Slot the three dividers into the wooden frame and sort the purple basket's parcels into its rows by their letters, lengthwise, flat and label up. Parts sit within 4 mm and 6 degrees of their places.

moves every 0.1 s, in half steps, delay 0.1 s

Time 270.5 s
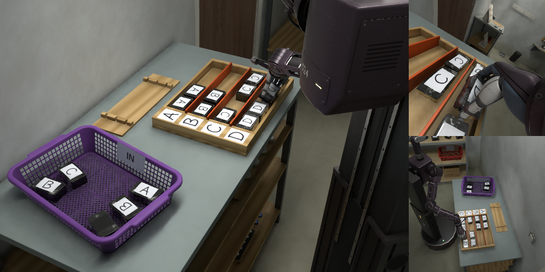C538 R557715595476596513545499589080t513490603i518583606m504582605r489581602l477580590e594653514

hold
hold
hold
Rt499507502i500498501m500496501r500498500
Rt501500500i500499500m500499500r500500501
Rt500498500i500502500m500502500r500502500
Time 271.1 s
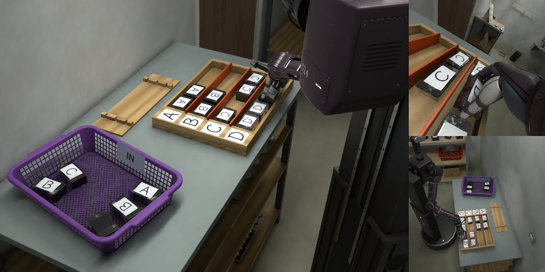C538 R557717595476596513545498589080t513490603i518583606m504582606r489581602l477580590e593654514

Rt500496499i500504499m500504500r500504500l501502499
Rt500496498i500504499m500505500r500505500
Rt500499500i500504499m500507499r500509499l500507496
Rt499501500i500503499l499510495
Rl499507496
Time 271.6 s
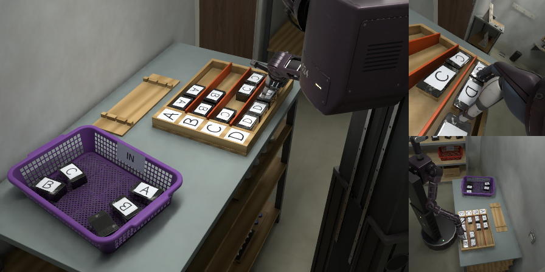C538 R557717595476596513545498589081t514486602i518588605m504588605r489587603l478583588e593654514

R495492493500498500500i500502499
R487478487
R469472469500494500500e511496491
R443478446500488500500e506504481
R418486423500480500500l500500501e495514469
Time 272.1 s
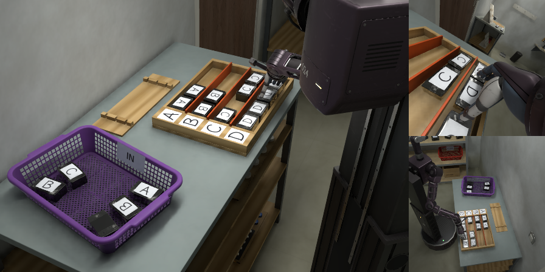C538 R554714593476596513543499590081t513487602i518587605m504591605r489591602l477590584e594653513

R397490409502476502500e484522460
R390490402502476502500e476526459
R388490400500476502500e472526463
R386490398500474502500e474518483
R386490398500474502500e481506512
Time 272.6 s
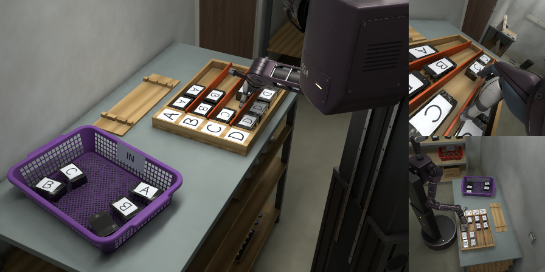C538 R532711573473596510527498596081t513487602i518587605m504591605r489591602l477589585e591658504

R390490398500474502500e476508518
R394490396500474502500e462518502
R394490394500474502500e450526483
R393490390500474502500e442526474
R397490389500474502500e439524471
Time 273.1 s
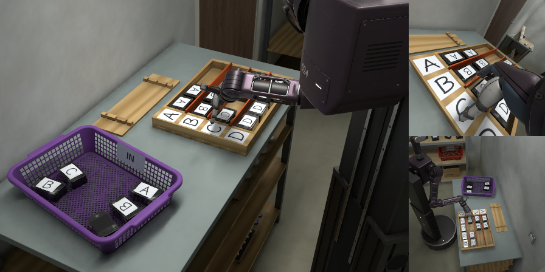C538 R506709549471596504506498600081t513487602i518587605m504591605r489591602l477589585e583662504

R399490387498474502500e437522467
R401490385498474502500e435522465
R406490384500474502500e434518463
R410490380500474502500e436514461
R410490376500474502500e434510459
